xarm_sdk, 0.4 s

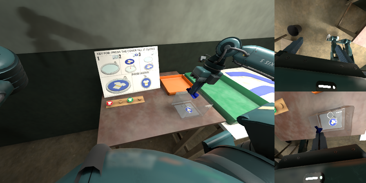R 324 -400 161, 3 21 -98, -15 -97 -21, 2. L 353 456 301, 0 0 -100, 0 -100 0, 110. Base. Head -20 43. Camera 107 -28 469, 69 -25 -68, -34 -94 0
right.set_servo_cartesian([324.2, -399.9, 160.7, -167.7, 0.0, -8.8])
right.set_gripper_position(19)
left.set_servo_cartesian([353.3, 455.6, 301.4, -180.0, 0.0, 0.0])
left.set_gripper_position(850)
base.move(0.0, 0.0, 0.0)
head.move(-20.0, 42.9)

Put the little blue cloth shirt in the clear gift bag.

right.set_servo_cartesian([325.3, -400.8, 150.4, -167.8, -0.1, -8.6])
right.set_gripper_position(0)
left.set_servo_cartesian([353.4, 455.7, 301.2, -180.0, 0.0, 0.0])
base.move(0.1, 0.0, 0.0)
